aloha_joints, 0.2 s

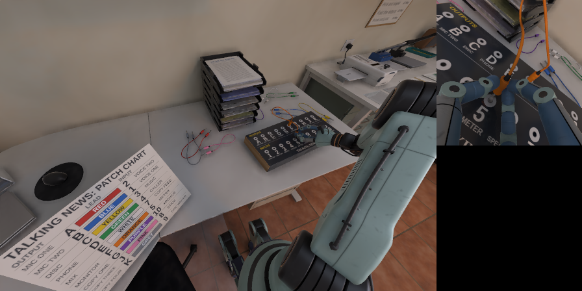R joints 64 43 99 86 74 -55, 401 -392 839, 85 31 -43, 35 -94 0, 6, tips 0 -23 146, 5 1 147, -5 1 147. Torso joints 150. Base. Camera 54 185 1393, 58 -21 -79, -34 -94 0
[1.115, 0.751, 1.734, 1.508, 1.291, -0.960, 0.04, 0.000, -0.023, 0.146, 0.005, 0.001, 0.147, -0.005, 0.001, 0.147, 0.150, 0.000, 0.000, 0.000]

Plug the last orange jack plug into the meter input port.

[1.120, 0.761, 1.733, 1.507, 1.293, -0.970, 0.08, 0.000, -0.011, 0.141, -0.013, -0.008, 0.134, 0.014, -0.008, 0.134, 0.150, 0.000, 0.000, 0.000]
